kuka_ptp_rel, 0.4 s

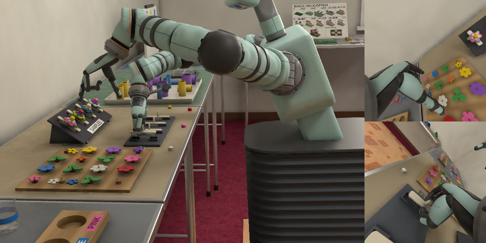R joints 107 26 -74 80 112 -62 2, 537 149 26, 1 0 -100, 3 100 0, 4, tips 14 27 90, 16 50 91, 6 37 53. L joints 113 95 -72 110 107 -96 91, 590 342 192, 0 0 -100, -95 -31 0, 61, tips 13 11 103, 13 -89 104, 5 -36 63. Torso joints 82. Base. Camera 205 1478 453, 15 -95 -28, -99 -14 -4

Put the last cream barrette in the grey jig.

R: PTP_REL {A1 -0.39, A2 -0.19, A3 0.33, A4 -0.05, A5 0.60, A6 -0.38, A7 -1.58}
R: GRIP(0.0)
L: GRIP(60.8)
